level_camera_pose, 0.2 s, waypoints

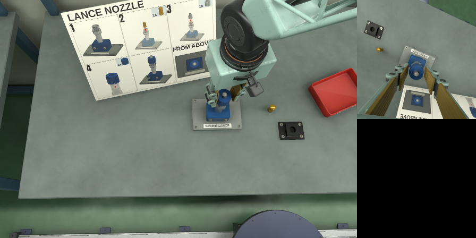R 126 730 292, 0 100 0, -96 0 -27, 50. Camera 894, 0 96 30, 100 0 0
R532682323500600500404500473050

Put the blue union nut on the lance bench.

R532683323500600500400500508050
